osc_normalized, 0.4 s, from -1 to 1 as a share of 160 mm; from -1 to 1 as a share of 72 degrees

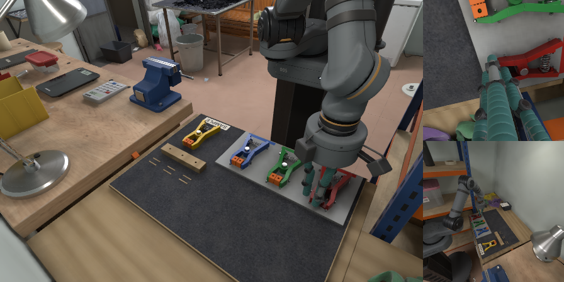R 489 212 45, -1 0 -100, -88 -47 1, 21. Base. Camera 902 260 529, -59 -48 -65, -59 81 -7

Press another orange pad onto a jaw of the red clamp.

[0.000, 0.000, -0.041, 0.000, 0.000, 0.000, 0.86, 0.000, 0.000, 0.000]
